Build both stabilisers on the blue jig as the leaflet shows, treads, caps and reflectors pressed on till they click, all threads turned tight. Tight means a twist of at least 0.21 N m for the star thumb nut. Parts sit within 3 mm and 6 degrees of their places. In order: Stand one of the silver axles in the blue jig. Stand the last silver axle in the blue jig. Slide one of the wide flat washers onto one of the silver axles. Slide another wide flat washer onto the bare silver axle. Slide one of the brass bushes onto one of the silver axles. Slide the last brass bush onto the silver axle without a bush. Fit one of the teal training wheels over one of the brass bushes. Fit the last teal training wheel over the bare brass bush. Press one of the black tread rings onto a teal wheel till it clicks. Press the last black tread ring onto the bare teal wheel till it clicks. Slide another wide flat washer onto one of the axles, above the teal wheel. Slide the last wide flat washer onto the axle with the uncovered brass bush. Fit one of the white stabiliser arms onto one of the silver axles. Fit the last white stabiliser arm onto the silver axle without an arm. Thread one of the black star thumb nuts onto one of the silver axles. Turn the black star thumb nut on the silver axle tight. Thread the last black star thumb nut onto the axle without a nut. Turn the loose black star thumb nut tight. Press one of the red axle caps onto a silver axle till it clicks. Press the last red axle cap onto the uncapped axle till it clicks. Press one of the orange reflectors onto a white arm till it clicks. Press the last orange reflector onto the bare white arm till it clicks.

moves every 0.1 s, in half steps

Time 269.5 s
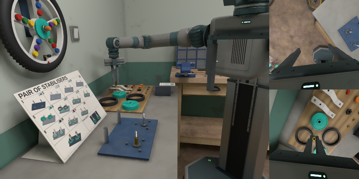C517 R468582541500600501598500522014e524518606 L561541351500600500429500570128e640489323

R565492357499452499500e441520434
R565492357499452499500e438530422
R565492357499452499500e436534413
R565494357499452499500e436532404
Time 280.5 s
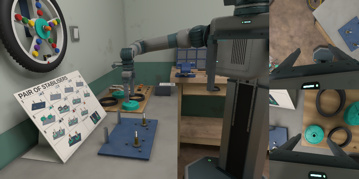C517 R491598510501600500523500597119e513526592 L561541351500600500429500570128e640489323

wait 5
R501498499
hold
hold
R503498500
hold
hold
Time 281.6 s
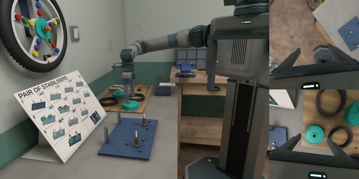C517 R491599510500600500523500597119e513527592 L561541351500600500429500570128e640489323

R501514501
R501530501
R501542501
R501546501
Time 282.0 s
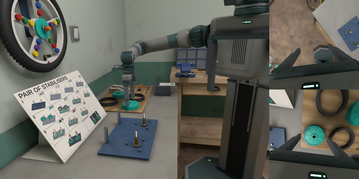C517 R491603510500600500523500597119e513528591 L561541351500600500429500570128e640489323

R501542501
R503532500
R501518499
R503508500
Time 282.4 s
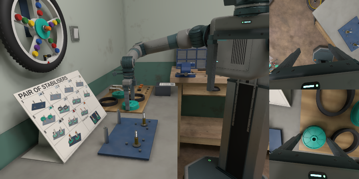C517 R491610510500600500523500597119e513530591 L561541351500600500429500570128e640489323

hold
hold
R501498501499500501460
R500498500500500500460
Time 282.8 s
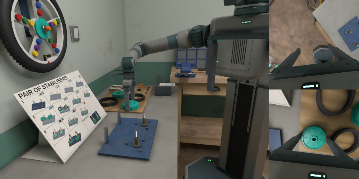C517 R491610510500600500523500597114e513531591 L561541351500600500429500570128e640489323

R500498500500500500460
R501498499500500500490
R503498500500500500490
R503498500500500500490
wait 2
R501472501
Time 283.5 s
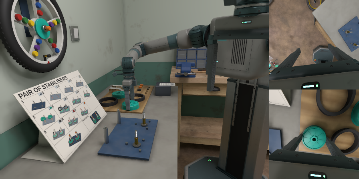C517 R491610510500600500523500597103e513531591 L561541351500600500429500570128e640489323

R501442499
R501400490
R506378473
R508382434e457476443
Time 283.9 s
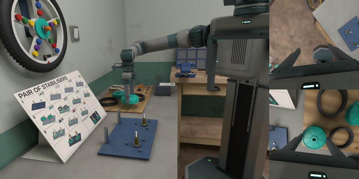C517 R491597508500600500523500597103e512527591 L561541351500600500429500570128e640489323

R512408392e437488400
R514444359e427502364
R513470342
R516484336
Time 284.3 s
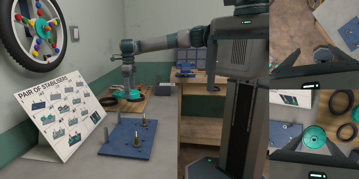C517 R492585487501600500523500597103e501526571 L561541351500600500429500570128e640490323

R516488336
R516488336
R516488336
R516490336
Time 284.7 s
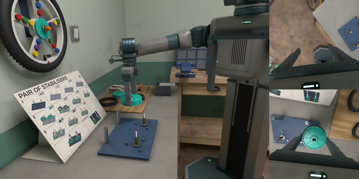C517 R494583459501600501524499597103e494528542 L562541351500600500429500570128e640489323

R516490336e496496335
R516490336e506490335
R516490336e516486339
R515498341
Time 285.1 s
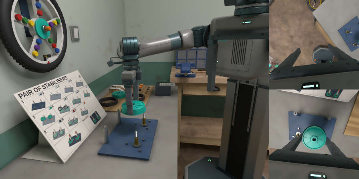C517 R497582430501600501524499597103e494527514 L562541351500600500429500570128e640490323

R514508351
R511528383
R507544420
R502550462
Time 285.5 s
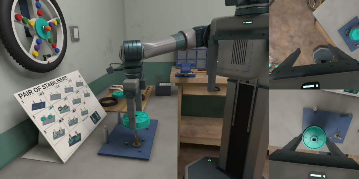C517 R499585409501600501523499597103e500528492 L562541350500600500429500570128e640489323

R501546487
R497542500
R500540503
R500538503
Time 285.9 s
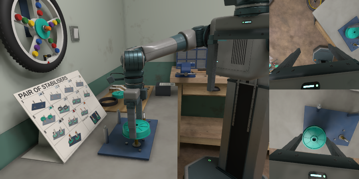C517 R499594406500600500523500597103e501532491 L562541351500600500429500570128e640489323

R500534503
R500520503
hold
hold
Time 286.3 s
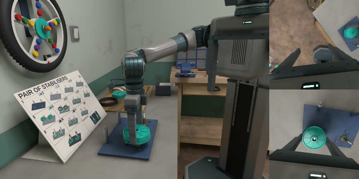C517 R499598406500600500523500597103e501535491 L562541350500600500429500570128e641489323

hold
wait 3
R500498506
hold
hold
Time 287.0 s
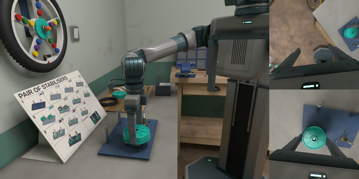C517 R499598406500600500523500597103e501535492 L562541351500600500429500570128e641489323

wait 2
R500498503
R500500503
R500504503
R500508503
R501510501
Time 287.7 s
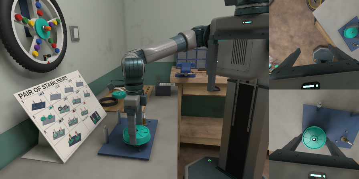C517 R499599406500600500523500597103e501535492 L562541351500600500429500570128e641489323

R501512501
R500498503
hold
hold
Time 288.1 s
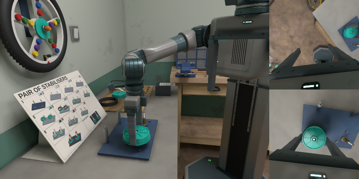C517 R499600406500600500523500597103e502536492 L562541351500600500429500570128e640490323

hold
hold
R503498503
hold
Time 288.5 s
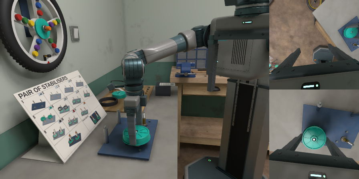C517 R499600406500600500523500597103e502536492 L562541351500600500429500570128e640489323

R501496501
R501494501
R500492503
R500494503
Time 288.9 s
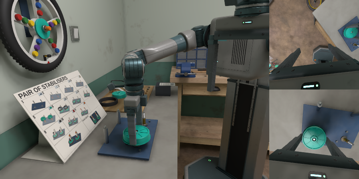C517 R499599406500600500523500597103e502535491 L562541350500600500429500570128e640489323

R500500503
R500506503
R500510503
R500512503
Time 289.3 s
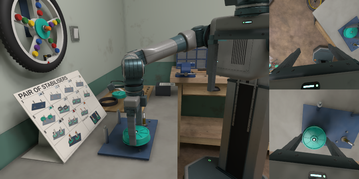C517 R499600406500600500523500597103e502536492 L562541351500600500429500570128e641489323

R501512501
R501512501
R501512501
R500512503
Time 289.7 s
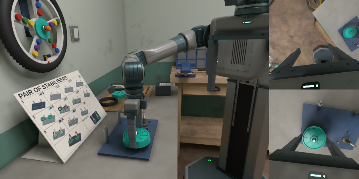C517 R499602406500600500523500597103e502537491 L562541351500600500429500570128e641489323

R502512504
R502512504
R502512504
R500512503
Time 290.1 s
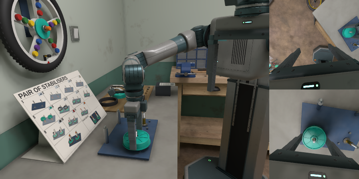C517 R499605406500600500523500597103e502539492 L562541351500600500429500570128e641489323

R501512501
R501510501
hold
R500498503
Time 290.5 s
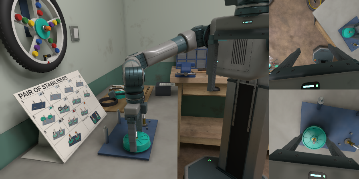C517 R499607406500600500523500597103e503540492 L562541351500600500429500570128e641489323

hold
hold
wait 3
R501498501500500500515
hold
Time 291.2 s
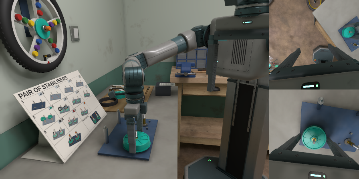C517 R499607406500600500523500597119e503540492 L562541351500600500429500570128e640489323

hold
R500496503
R500494503
R500474503
R502450504
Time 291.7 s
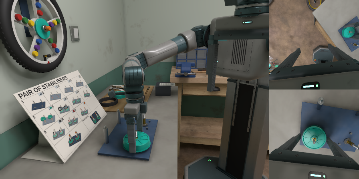C517 R499606406500600500523500597118e503539491 L562541351500600500429500570128e640489323

R499412513
R497388530500504500500
R488400570500512500500
R480434614500518500500e464476602
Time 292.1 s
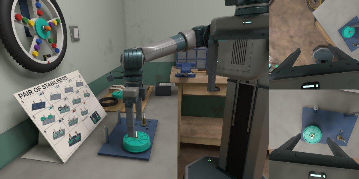C517 R498592409500600500525500597118e499532496 L562541350500600500429500570128e641489323

R472468647500522500500e464492635
R470488662500524500500e472502647
R471498663501524499500e482506651
R471502663501524499500e492506652
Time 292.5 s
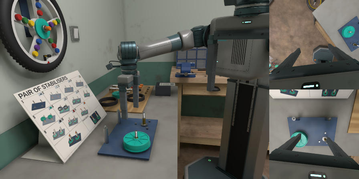C517 R493586432499600499537501593118e494531521 L562541351500600500429500570128e641490323

R471504663501524499500e501500654
R471504666501524499500
R471504666501524499500
R471502663501524499500
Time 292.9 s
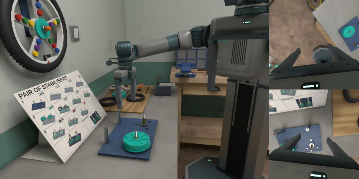C517 R488587464499600499551501586118e495531548 L562541351500600500429500570128e641490323

R471502663501524499500
R471500663501524499500
R473502661501524499500
R473502661501526499500
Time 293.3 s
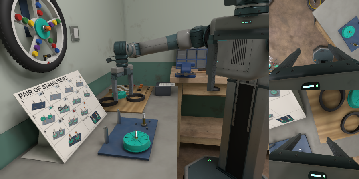C517 R483587488500600499561501579118e503529574 L562541351500600500429500570128e640490323

R471502660503524500500e564466626
R470500662501524501500
R471500660500524500500
R473500661500524500500
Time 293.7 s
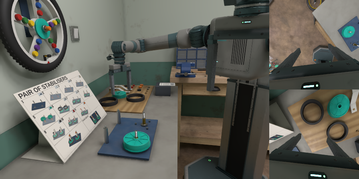C517 R477588519500600499574501568118e515523596 L561541351500600500429500570128e640490323

R473502661500524500500
R473502661501524501500
R472510656501524501500
R475520647501524501500
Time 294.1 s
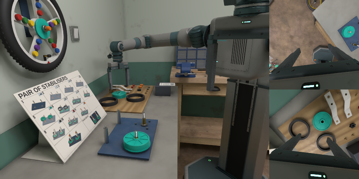C517 R472589546500600499583501556118e529517611 L561541351500600500429500570128e640490323

R480536617501520499500
R486548584501514499500
R492546547501508501500
R498536523
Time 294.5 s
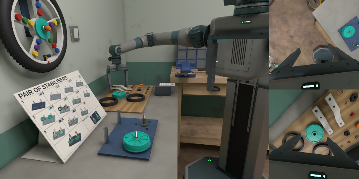C517 R469596563501600499588500548118e534514615 L561541351500600500429500570128e640490323

R502520507
hold
hold
hold
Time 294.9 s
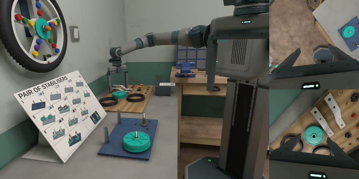C517 R469599564500600500588500548118e535514616 L561541351500600500429500570128e640490323

hold
hold
R503496497
R503496494
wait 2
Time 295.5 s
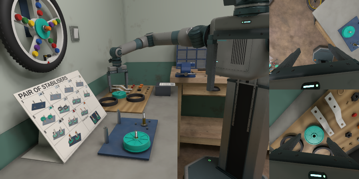C517 R469599563500600500588500548118e535515615 L561541351500600500429500570128e640490323

hold
R503512500
R503528500
R503542500
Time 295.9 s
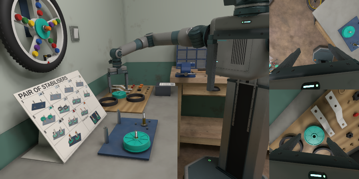C517 R469602563500600500588500548118e534515615 L561541351500600500429500570128e640490323

R503546500
R503540500
R503530500500500500500
R503518500
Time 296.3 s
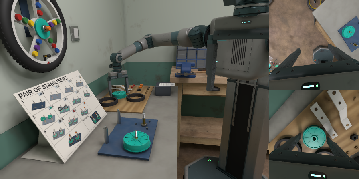C517 R469609563500600500588500548118e533517614 L561541351500600500429500570128e640490323

hold
hold
hold
R503498500500500500460
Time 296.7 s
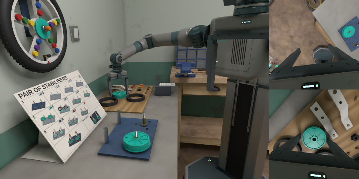C517 R469610563500600500588500548116e533517614 L561541351500600500429500570128e640490323

R501498499500500500460
R501498499500500500460
R501498499500500500490
R503498500500500500490
R503498500500500500490
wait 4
R503474500
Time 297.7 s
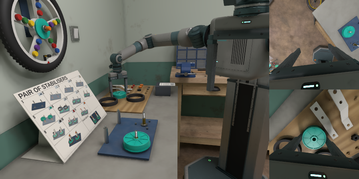C517 R469610563500600500588500548103e533517614 L561541351500600500429500570128e640490323

R501448499
R502406491500498500500
R509380478500494500500
R523382445500486500500
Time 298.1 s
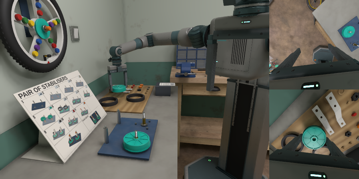C517 R469595561500600500587500550103e534515615 L561541351500600500429500570128e640490323

R535404408500480500500
R545440376500474500500e453514463
R550464362500472500500
R554482354500470500500
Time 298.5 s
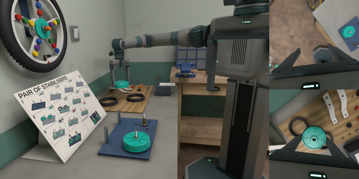C517 R476584541499600500578500562103e529516611 L561541351500600500429500570128e640490323

R555488353500470500500
R555490350499470499500
R555490350499470499500
R553492351499468499500e422534392
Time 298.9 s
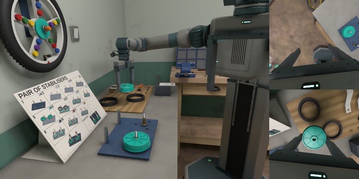C517 R484583518500600500568500573103e516522597 L561541351500600500429500570128e640490323

R553492351500468500500e423528382
R553492351500470500500
R553490351500470500500
R553490351500470500500
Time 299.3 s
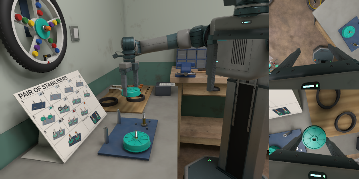C517 R494582489500600500551500586103e503527576 L561541351500600500429500570128e640490323

R553490351500470500500
R555492353499470499500e457514345
R555494353497470500500e463488353
R551504360497470500500e473484360
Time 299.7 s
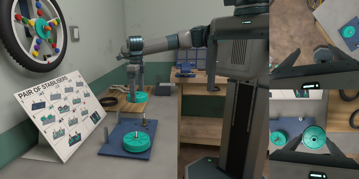C517 R503581464500600501535499594103e495529550 L561541351500600500429500570128e640490323

R547516373499474501500
R535534405499480501500
R524544441497486500500
R511548473
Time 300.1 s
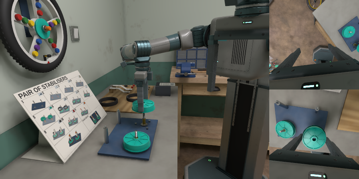C517 R508586449500600501524499597103e493530531 L562541350500600500429500570128e640489323

R504542493
R501538501500500500500
R500536503
R501534501
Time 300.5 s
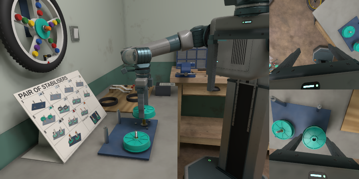C517 R509594447500600500523500597103e494534531 L562541351500600500429500570128e641489323

R501530501
R501520501
hold
hold
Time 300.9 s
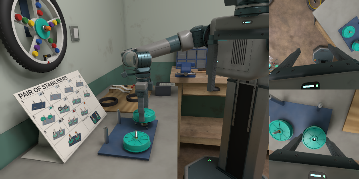C517 R509598447500600500523500597103e495537531 L562541351500600500429500570128e641490323

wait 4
R500498506
hold
hold
hold
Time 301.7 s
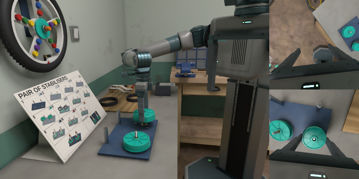C517 R508598448500600500523500597103e495537531 L562541351500600500429500570128e640490323

hold
R501500501
R501502501
R503504503
R503508503
R503510503
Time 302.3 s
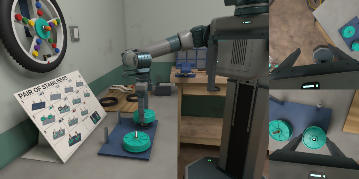C517 R509599448500600500523500597103e495537531 L562541351500600500429500570128e640490323

R500510503
R501498501
hold
hold
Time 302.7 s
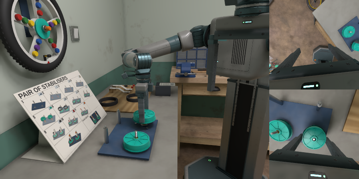C517 R509599448500600500523500597103e495538531 L562541351500600500429500570128e640490323

hold
hold
hold
hold
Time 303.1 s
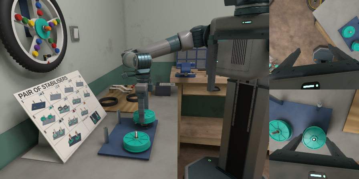C517 R509599448500600500523500597103e495538531 L562541351500600500429500570128e640490323

R500496503
R500494503
hold
hold
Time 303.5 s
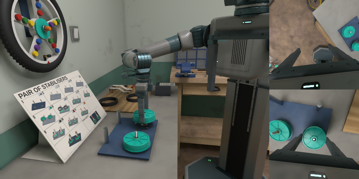C517 R509599448500600500523500597103e495537531 L562541351500600500429500570128e640490323

R500500500
R500504500
R501510501
R501512501
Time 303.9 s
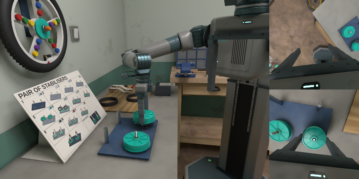C517 R508600448500600500523500597103e495538531 L562541351500600500429500570128e640490323

R501512501
R501512501
R501512501
R500512503
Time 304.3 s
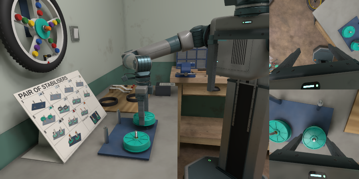C517 R509603448500600500523500597103e495539531 L562541351500600500429500570128e640490323

R500512503
R500512503
R501512501
R501512501
